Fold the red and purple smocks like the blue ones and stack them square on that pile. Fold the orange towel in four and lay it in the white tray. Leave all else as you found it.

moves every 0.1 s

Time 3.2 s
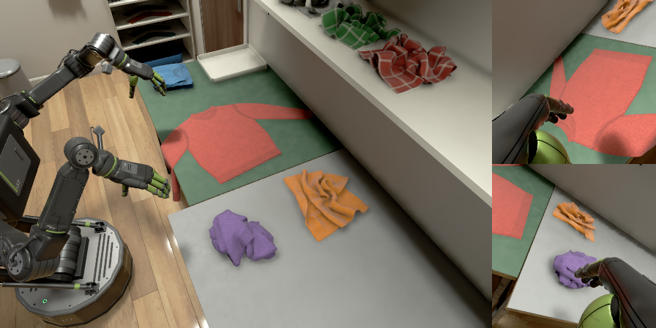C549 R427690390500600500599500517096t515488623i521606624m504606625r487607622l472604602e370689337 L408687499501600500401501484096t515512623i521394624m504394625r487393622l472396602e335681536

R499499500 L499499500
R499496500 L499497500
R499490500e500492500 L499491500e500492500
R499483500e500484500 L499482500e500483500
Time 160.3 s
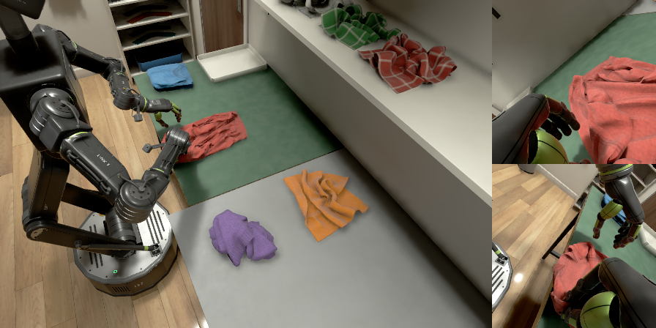C549 R432735462500600500465500594000t516539625i523550626m504547625r488547622l472549609e429672368 L423731509526596513414529458040t515481625i521426625m504425625r487425621l472423610e354704562

R499500499 L499505494501492498500
R499500500500501500500 L499503496501495498500
hold
L498500500500499500500
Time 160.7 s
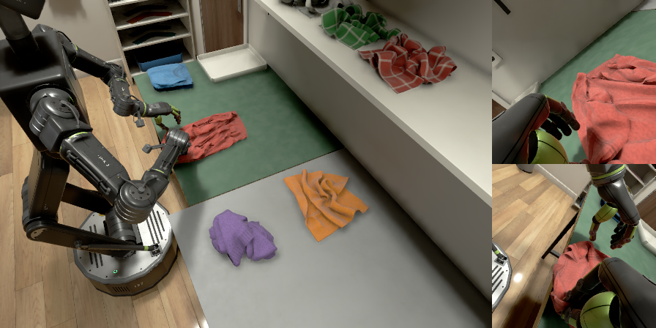C549 R432735462500600500466500594000t516539625i523550626m504547625r488547622l472549609e429672368 L423733508527595516418531453040t515481625i521426625m504425625r487425621l472423610e355707557

L499499501
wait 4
L499499501
hold
hold
hold
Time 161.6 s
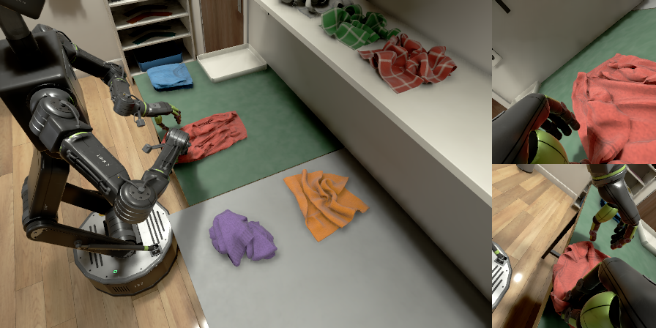C549 R432735462500600500466500594000t516539625i523550626m504547625r488547622l472549609e429672368 L423733508526595515418531452040t515481625i521426625m504425625r487425621l472423610e355707557

L498500497501499498500t500497499i500501500r500504500l500504500
L498500492503498495500t500488498i500505499m500502499
L497501488504496493500t500496500i500501500m500501500
L497502485505495492500t501489498i500505499m500503499
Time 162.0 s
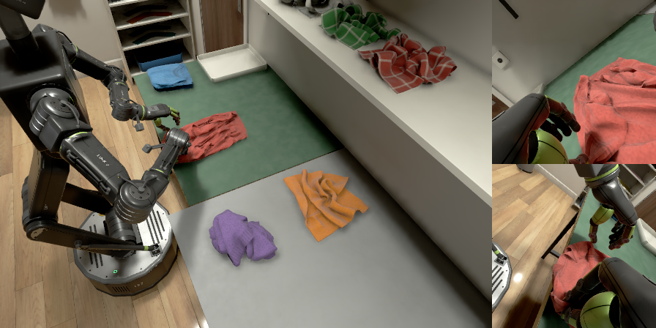C549 R432735462500600500466500594000t516539625i523550626m504547625r488547622l472549609e429672368 L423733505532593520422538451030t515473623i521429625m504426625r487428621l472426610e356709552

L497502484505496492500t500501500i500500501m500500501e498515475
L498502486505496493500t501491498i500505499m500503500e493516475
L499504488504496494500t499503501i500499500m500499500e493513477
L500505489503497495500t499507501i500499500m500502500e495509481
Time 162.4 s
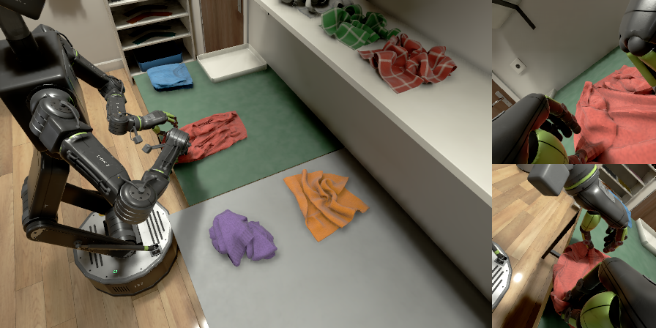C549 R432735462500600500466500594000t516539625i523550626m504547625r488547622l472549609e429672368 L422735499540587529429549449023t516468623i521432624m504428625r487429621l472426610e354715542

R499499500 L500505491502498496500e495507485
L500505493502499498500t500505501e495506488
L501508494501500499500e494506489
L501511495e493506491
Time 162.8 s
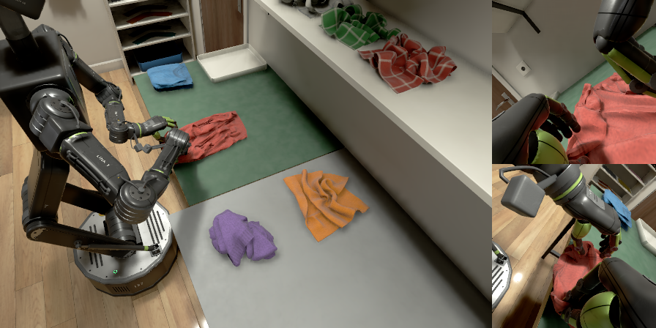C549 R432735462500600500466500594000t516539625i523550626m504547625r488547622l472549609e429672368 L423738496542585532432553449032t515477624i521430625m504429625r487429621l472426610e352718536

L501511496e493505492
L502509498e493504493
L504505501e494503495
L505501503e496502497
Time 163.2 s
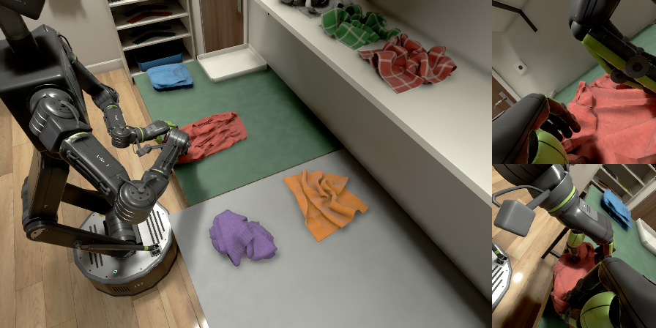C549 R432735462500600500466500594000t516539625i523550626m504547625r488547622l472549609e429672368 L425742495542585532432553449031t515476624i521430625m504429625r487429621l472426610e349720533

L507500506
L508501507
L507501508
L505500506t501501500
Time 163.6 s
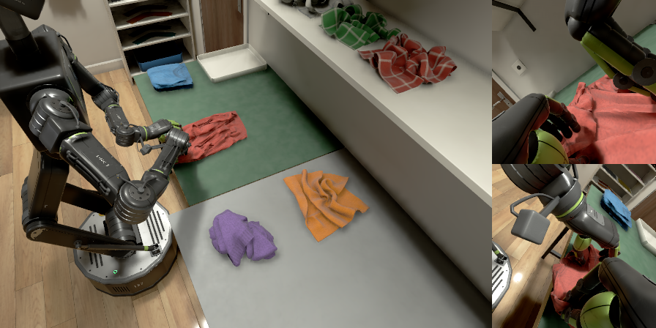C549 R432735462500600500466500594000t516539625i523550626m504547625r488547622l472549609e429672368 L428742497542585532432553449031t515476624i521430625m504429625r487429621l472426610e349720533

L502500504t500502500
hold
hold
Lt500497500i500503500m500504500r500505500l500504500
hold
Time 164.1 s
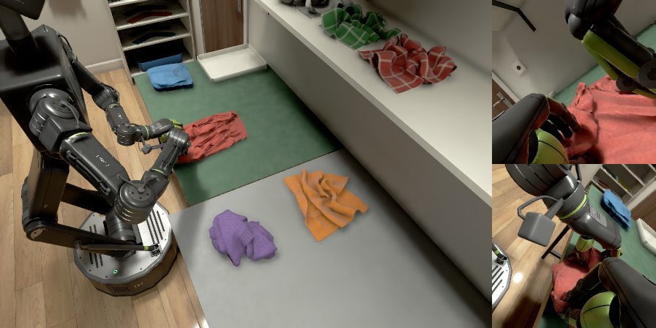C549 R432735462500600500466500594000t516539625i523550626m504547625r488547622l472549609e429672368 L429742497542585532432553449031t515476624i521430625m504430625r487430621l472427610e349719534

Lt500496500i500504500m500505500r500505500l500504500
L499500501t500497500i500504500m500505500r500505500l500506500
Lt499497500m500504500r500505500l500506500
Lt499497500i500504500m500505500r500505500l501507499
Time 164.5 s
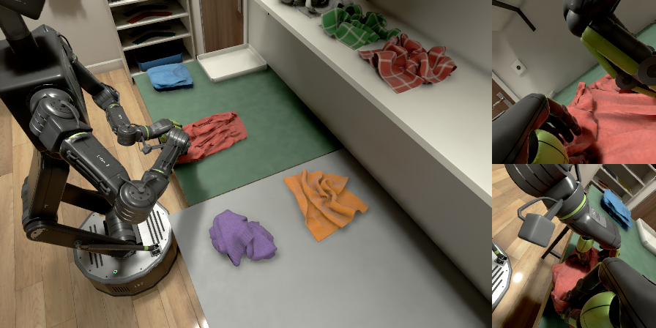C549 R432735462500600500466500594000t516539625i523550626m504547625r488547622l472549609e429672368 L429742498542585532432553449021t516472624i521435625m504437625r487437621l472435610e349719534

Lt499497500i500504500m500505500r500505500l501507499
Lt500497500i500504500m500505500r500505500l500506500
Lt500497500i500504500m500505500r500505500l500504500
Lt500502500i500504500m500505500r500505500l500505500
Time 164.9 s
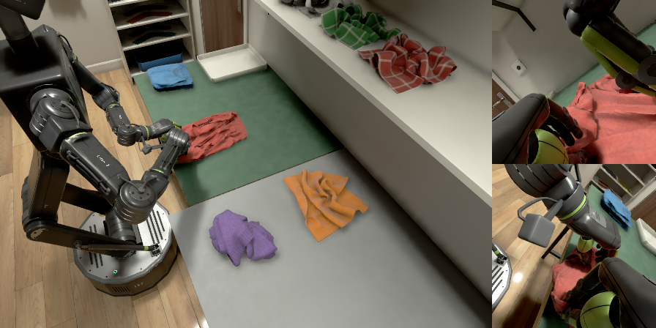C549 R432735462500600500466500594000t516539625i523550626m504547625r488547622l472549609e429672368 L429742498542585532432553449012t515469624i521440625m504443625r487443622l472442609e349719534

Li500504500m500505500r500505500l500505500
Li500504500m500505500r500505500l500505500
Li500504500m500505500r500505500l500505500
Li500504500m500505500r500505500l500504500
